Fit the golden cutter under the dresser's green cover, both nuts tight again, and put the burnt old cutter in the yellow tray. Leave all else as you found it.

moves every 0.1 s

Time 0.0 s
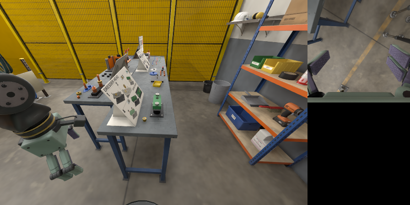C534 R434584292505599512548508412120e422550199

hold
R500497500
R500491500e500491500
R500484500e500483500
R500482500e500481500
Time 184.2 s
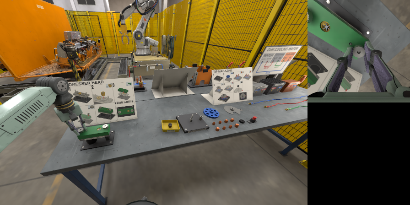C534 R400606337500600500431500427025e406562249

R500501499500523500500
R500501499499522500500
R500501500499517500500
R500501500500511500500
R500501500500508500500
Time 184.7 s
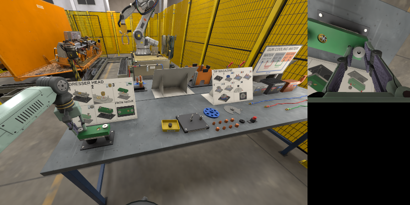C534 R400606337500600500413500450025e406562249

R500500500500497500500
hold
hold
hold
hold
R500500500500500500517
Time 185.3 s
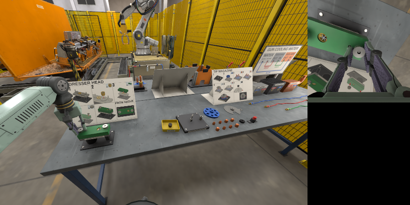C534 R400606337500600500415500447025e406562249

hold
hold
hold
hold
hold
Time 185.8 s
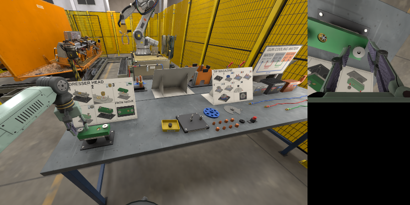C534 R400606337500600500415500447042e406562249

R500496500
R500488500
R502480498502499501538
R506478495505498503500
R511480491510496507500
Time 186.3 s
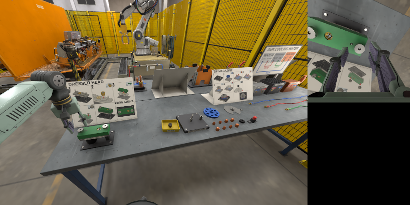C534 R401600336498600503416500446047e407559247

R517482488516494511500
R521483485519493513500
R523484483520493514500
R523484484520494514500
R522485484519494514500
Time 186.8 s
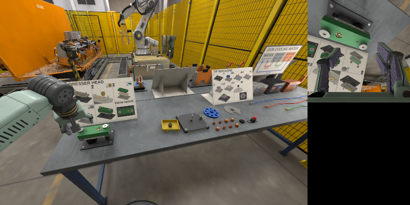C534 R413590328470589535423500436080e410556224

R518487486516494512500
R513491490511496508500
R508495495506498505500
R504498498503499502500
hold
